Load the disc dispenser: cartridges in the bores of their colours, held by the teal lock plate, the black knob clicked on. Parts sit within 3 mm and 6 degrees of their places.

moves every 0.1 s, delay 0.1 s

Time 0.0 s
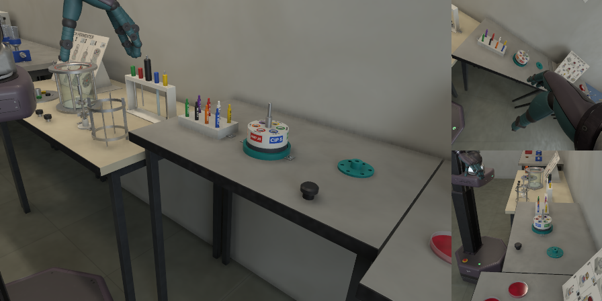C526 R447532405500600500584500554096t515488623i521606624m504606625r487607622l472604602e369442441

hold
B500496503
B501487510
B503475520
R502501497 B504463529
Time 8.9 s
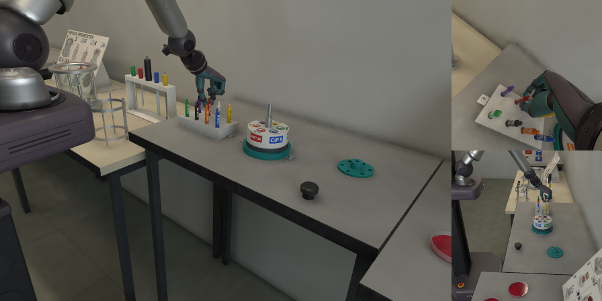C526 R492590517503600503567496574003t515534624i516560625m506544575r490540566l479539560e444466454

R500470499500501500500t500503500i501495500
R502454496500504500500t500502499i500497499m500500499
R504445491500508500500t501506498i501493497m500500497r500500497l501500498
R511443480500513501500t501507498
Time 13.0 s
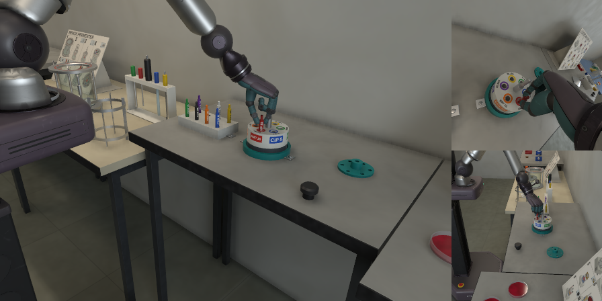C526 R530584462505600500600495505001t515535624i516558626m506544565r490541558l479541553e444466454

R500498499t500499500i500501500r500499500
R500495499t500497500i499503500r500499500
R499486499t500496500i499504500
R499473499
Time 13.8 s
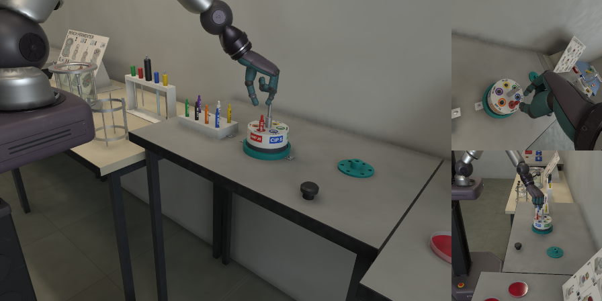C526 R528567465505600496600495506009t515530624i515564626m506543569r490541561l479540555e429462457

R478475545490500500500m500501504r500500502l501499503
R476487550490500500500m500500502r500500502l500500502
R475500552490500500500m500500502r500500502l500500502
R475510551491500500500r500500502
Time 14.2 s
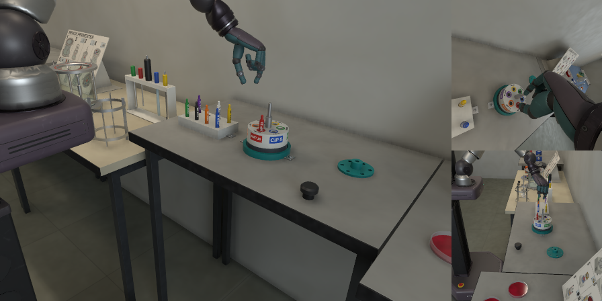C526 R519561482505598484600496506010t515529624i515565626m507543573r490541564l479538558e411471471

R477521548491500500500r500500502e473545535
R479529544491500500500l500501501
R483539536491500501500
R488545526491500501500
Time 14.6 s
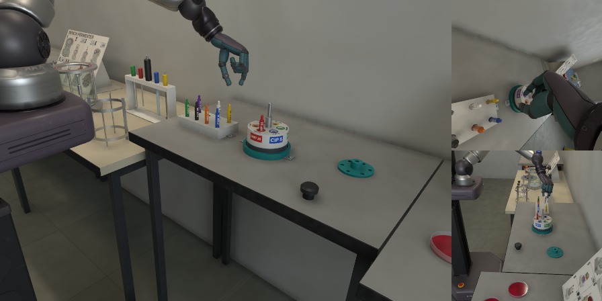C526 R510570499506596472600496507010t515529624i515565626m507543574r490541565l479539559e402488482

R493546513494500500500
R497542505497500500500
R499532500
R500524499
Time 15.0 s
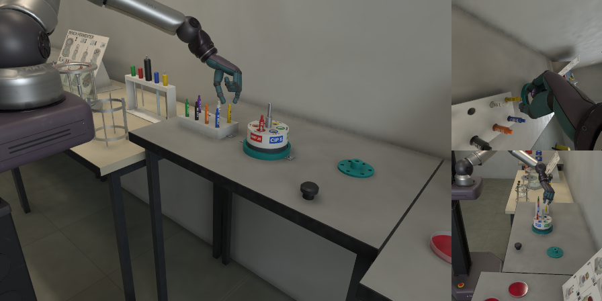C526 R508586502506594466600496507010t515529624i515565626m507543574r490541566l479539559e402500488

R500513499500500500500
hold
hold
R500499498
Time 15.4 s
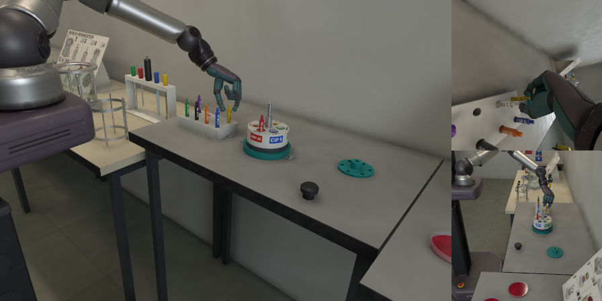C526 R508589502506594466600496507010t515529624i515565626m507543574r490541566l479539559e403502489

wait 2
R501501499
R502502499t500505500i500493500
R502502498
R501502498t500505500i501492499
Rt500505500i501492499
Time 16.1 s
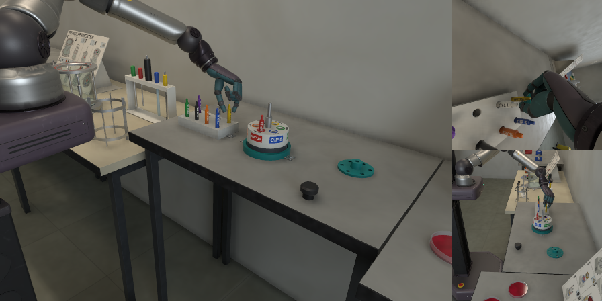C526 R509590502506594466600496507003t515533624i516559626m507543574r490541566l479539559e403503489

R500499499t500501499i500496499
R500488499t501506498i501493498m500500499r500500499l500500499
R501475498t501508497i501492497m500500497r500500497l500500497
R504460494t501509498l501500497
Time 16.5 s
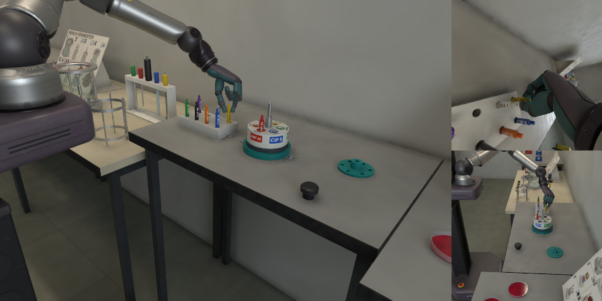C526 R509588502506594466600496507002t515533624i516556626m507543573r490541565l479539559e403500488

R510453489m500500497r500500497
R519455481m500500497r500500497l501501498
R528461473m500500497l500500498
R535468467m500500497r499500497l500500498
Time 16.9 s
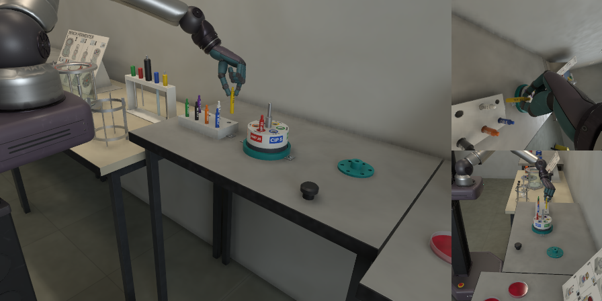C526 R515571497506594466600496507001t515534625i516556626m507543569r491541561l479540555e406490484

R538472464500501500500m500500497l500500498e530484489
R540477463e532487489
R541481462m500501498r500501498l500501499e534489489
R541490462e537492489
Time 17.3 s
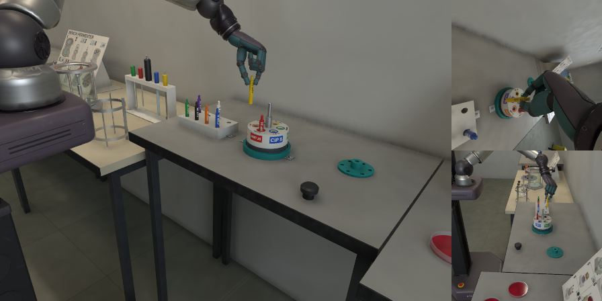C526 R528562486505594466600497506001t515534625i516556626m507543566r490541559l479540553e418484480

R537500464e536497490
R525515475e527506496
R512526487e517513503
R503529496
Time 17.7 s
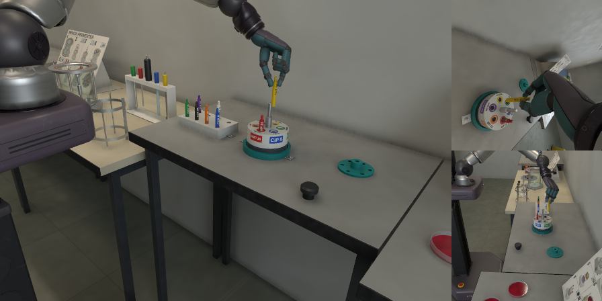C526 R541564476505594466600497506002t515534625i516556626m507544565r490541558l478541553e429485478

R499524499
R499513499
hold
R500500499
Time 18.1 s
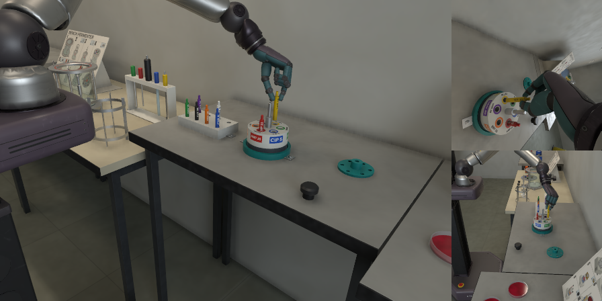C526 R541572475505594466600496506002t515534625i516556626m507544565r490541558l478541553e430488480

R500500499
hold
R500500499
R501502499
R501505499501500500500
R501508499
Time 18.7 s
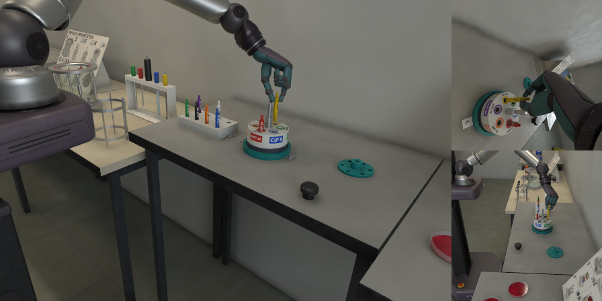C526 R541573475505594466600496506002t515534625i516556626m507544565r490541558l478541553e430489480

R501511498
R500514498
R500517499
R500518499
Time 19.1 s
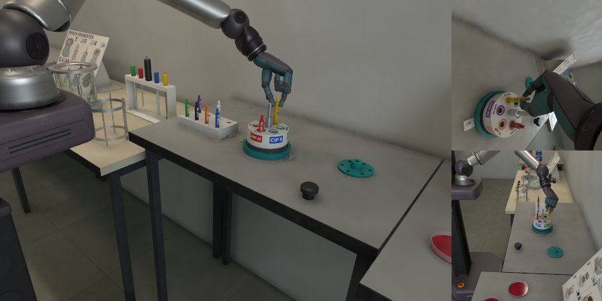C526 R541577475505594467600496506002t515534625i516556626m507544565r490541558l478541553e432491481

R500518499
R499515499
R499510499
R499505499
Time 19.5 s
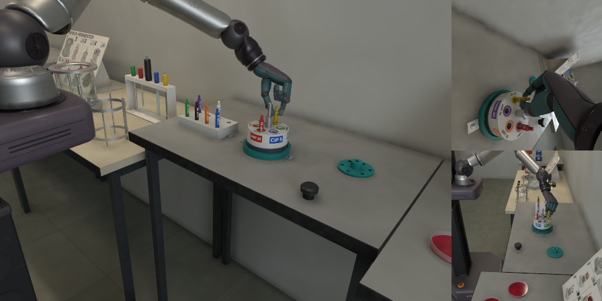C526 R541583475505594467600496506002t515534625i516556626m507544565r490541558l478541553e433494482

R500502499
R500500499
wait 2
Rt501504499i501496499
R500499499t499500500i500499500
R500498499t500498500i500502500
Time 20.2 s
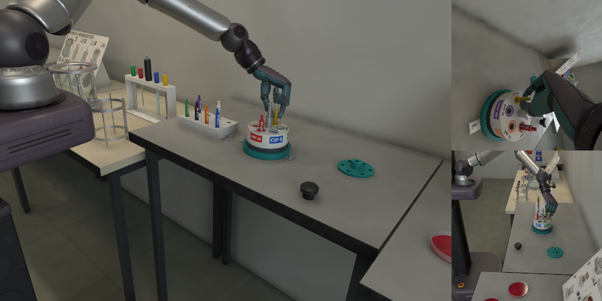C526 R541584475505594467600496506002t515534625i516557626m507544565r490541558l478541553e433495482

R500495499t500496500i499504500
R500484499t500495499i499507499m500500502r500500502l500500502
R499471499t500496500l501498503
R496457502500498500500t501500500i500503500m500497505r500499506l501498503
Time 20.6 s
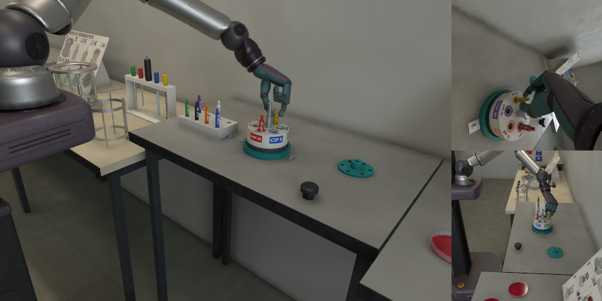C526 R541581475505594467600496506009t515529624i515562625m507544566r490541559l478541554e432492481

R490451507500495500500t501500500i500502500m500498504l501499503
R478457518500490500500m500499504r500499505
R466470529500486500500r500500502l500500502
R457484537500484500500m500500502r500500502l500500502
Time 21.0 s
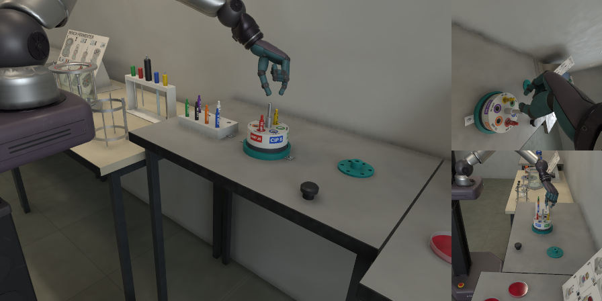C526 R536565480508594467599496514010t515529624i515565625m507542571r490540565l479539557e423480476

R454492540500483500500m499500502
R453498540499483501500
R453502540500483500500m500501501l500500501
R454505540500483500500m500501501
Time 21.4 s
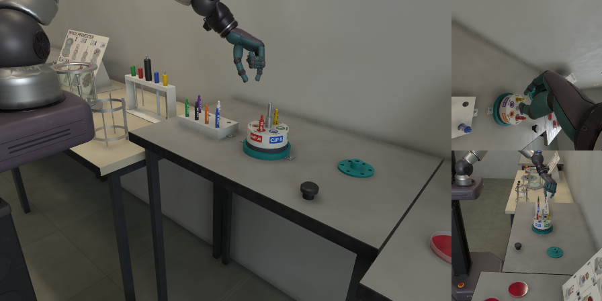C526 R519562494515594469594496535010t515529624i515565625m506542573r490540566l479539559e409474473

R454506540500483500500m500501501e470496496
R454508540500483501500
R454511539500483501500
R455513539500483500500
